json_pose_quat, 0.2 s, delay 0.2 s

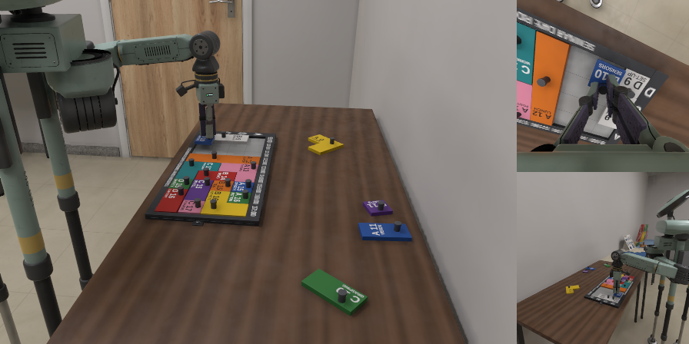R 494 253 56, 0 -1 -100, -12 99 0, 12. Base. Camera 452 -954 517, 14 89 -44, 99 -15 1
{"arm": {"position": [0.494, 0.253, 0.056], "rotation": [0.002, 0.062, -0.998, 0.003], "gripper": 0.012}, "base": [0.000, 0.000, 0.000]}

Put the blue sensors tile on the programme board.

{"arm": {"position": [0.493, 0.256, 0.042], "rotation": [0.001, 0.061, -0.998, 0.002], "gripper": 0.000}}
